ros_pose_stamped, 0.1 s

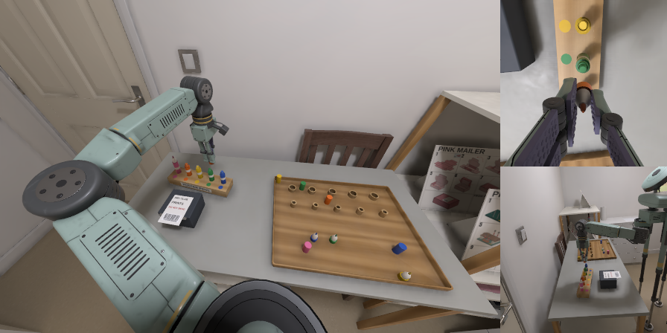R 721 228 176, 0 -1 -100, 99 -16 0, 14. Base. Camera 239 11 582, 73 10 -67, 13 -99 0
pose: {position: {x: 0.7207, y: 0.2282, z: 0.1763}, orientation: {x: 0.761, y: 0.649, z: -0.004, w: 0.001}}
gripper: {position: 0.0141}
base: {forward: 0.0000, left: 0.0000, turn_left: 0.000}

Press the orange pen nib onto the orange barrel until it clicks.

pose: {position: {x: 0.7296, y: 0.2838, z: 0.1823}, orientation: {x: 0.760, y: 0.649, z: 0.000, w: -0.001}}
gripper: {position: 0.0082}
